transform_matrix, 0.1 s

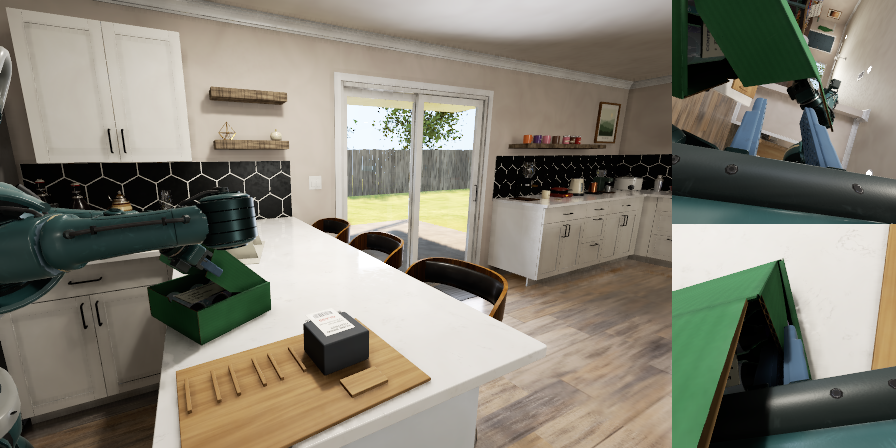R 447 -125 180, 71 0 -70, -2 -100 -2, 3. L 418 181 235, 8 -98 -20, 3 -20 98, 36. Base. Camera -3 -851 466, 79 58 -20, 59 -81 -1
right matrix: 0.703 -0.025 0.711 0.447 -0.031 -1.000 -0.005 -0.125 0.711 -0.019 -0.703 0.180; gripper: 0.003
left matrix: 0.997 0.030 0.077 0.418 0.081 -0.200 -0.976 0.181 -0.014 0.979 -0.202 0.235; gripper: 0.036
base: 0.000 0.000 0.000

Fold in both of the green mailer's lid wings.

right matrix: 0.711 -0.016 0.703 0.448 -0.017 -1.000 -0.006 -0.122 0.703 -0.008 -0.711 0.178; gripper: 0.004
left matrix: 0.942 0.334 0.020 0.414 0.053 -0.089 -0.995 0.174 -0.331 0.938 -0.102 0.266
